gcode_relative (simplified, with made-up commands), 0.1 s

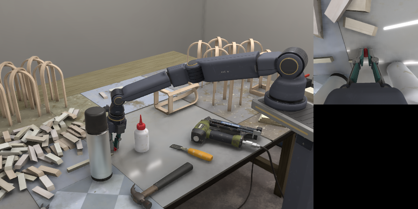R 517 462 20, 16 8 -98, 11 -99 -7, 11. Camera -546 820 736, 80 -42 -44, -47 -88 -1

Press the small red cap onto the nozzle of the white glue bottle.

G91 G1 X0.0 Y0.0 Z12.0 A0.5 B-1.4 C0.2 S0.0
